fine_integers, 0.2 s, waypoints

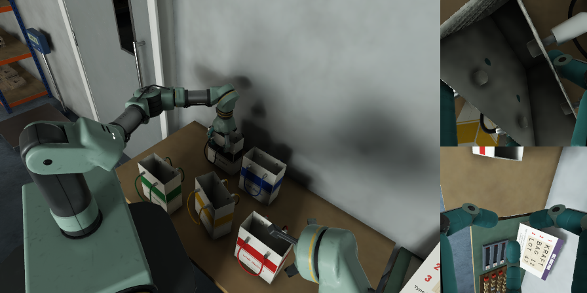R 440 -197 1219, 44 25 -86, 90 -6 44, 40, tips 0 -28 132, 24 14 132, -24 14 132. L 553 409 1004, 0 0 -100, 95 30 0, 68, tips 0 50 146, 31 -21 146, -33 -19 146. Base. Camera 91 -340 1801, 38 63 -68, 88 -47 6
44012,-19664,121855,20484,20568,7644,3983,0,-2796,13248,2407,1423,13205,-2417,1380,13240,55299,40935,100351,18611,25270,-57,6768,0,4986,14650,3101,-2104,14558,-3322,-1885,14560,0,0,0

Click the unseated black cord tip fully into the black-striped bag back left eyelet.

44007,-19653,121858,20484,20568,7645,4000,0,-2807,13220,2426,1443,13218,-2450,1360,13204,55353,40984,99672,18602,25256,-38,6948,0,5145,14652,3252,-2156,14660,-3475,-1941,14662,-3,-4,-1
